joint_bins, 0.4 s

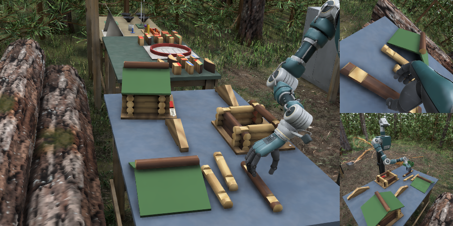R joints 36 -2 -75 79 -2 -82 77, 478 177 71, 0 -1 -100, 100 -4 0, 49, tips 15 15 124, 21 79 126, 4 79 126, -13 80 121, -28 81 109. Torso joints 850. Base. Camera 1099 1201 789, -24 -88 -41, -97 24 4

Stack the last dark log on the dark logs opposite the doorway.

131 129 119 120 131 135 137 130 128 128 128 128 128 128 128 128 128 128 128 128 128 128 128 128 128 128 128
